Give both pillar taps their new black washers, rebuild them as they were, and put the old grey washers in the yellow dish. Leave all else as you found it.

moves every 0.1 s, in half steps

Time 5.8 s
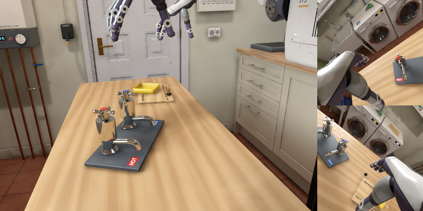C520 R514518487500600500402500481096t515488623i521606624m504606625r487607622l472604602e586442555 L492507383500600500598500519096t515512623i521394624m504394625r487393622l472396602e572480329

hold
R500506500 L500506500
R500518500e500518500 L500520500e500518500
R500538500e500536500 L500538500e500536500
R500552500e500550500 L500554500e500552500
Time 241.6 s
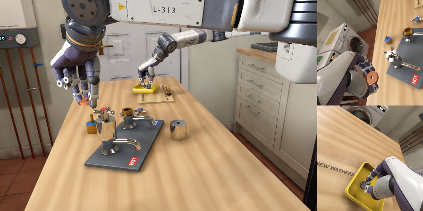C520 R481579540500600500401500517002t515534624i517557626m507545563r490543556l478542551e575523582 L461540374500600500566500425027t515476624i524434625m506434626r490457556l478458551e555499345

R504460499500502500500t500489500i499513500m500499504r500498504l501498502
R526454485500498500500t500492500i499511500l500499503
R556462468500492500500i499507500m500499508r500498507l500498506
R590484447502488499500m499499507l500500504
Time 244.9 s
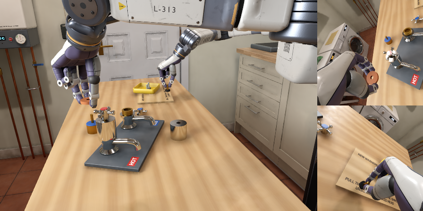C520 R505573519500600500400500501000t515535624i516553625m506544565r491541558l479540552e581522587 L461540374500600500566500425027t515476624i524434625m506434625r490457556l478458551e555499345

R453458392500482500500m500501498r499501499l500501499e419480436
R448460379500480500500
R448466379500480500500 Li499506498m500504499
R447468377500478500500r500501499
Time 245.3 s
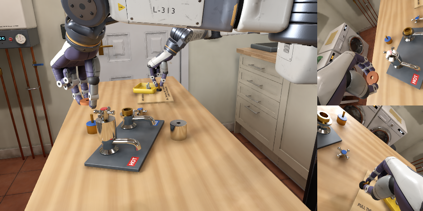C520 R495566496501600500401501488000t515535624i516553625m506545563r490542557l478541551e565519573 L461540374500600500566500425027t514476624i524434625m506434625r490457556l478458551e555499345

R447470377500478500500
R448472376498478501500e436486396
R447476374500480503500e443484392
R446478376500480503500e452482391
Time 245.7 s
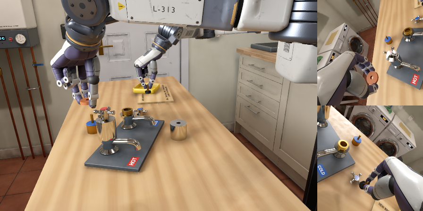C520 R484561472500600500404500474000t515535624i516553625m506545563r490543556l478541551e552517553 L461540374500600500566500425027t514476624i524434625m506434625r490457556l478458551e555499345

R446480376500480503500
R446482376500478500500
R447488377500480500500
R455500394498482501500
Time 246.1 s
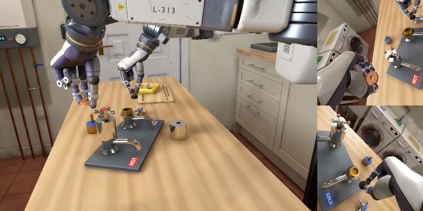C520 R474558448501600501408501461000t515535624i516553625m506545563r490543556l478541551e545515529 L461540374500600500566500425027t514476624i524434625m506434625r490457556l478458551e555500345

R465512414498486501500
R478524451500492503500
R490526480500496503500
R497520500
